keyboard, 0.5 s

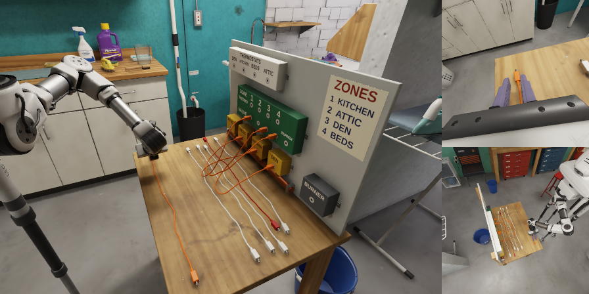R -294 530 830, -33 63 70, 90 1 43, 22. Base. Camera 585, 0 52 85, 100 0 0

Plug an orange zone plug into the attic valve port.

> a9 f27 w22 e1
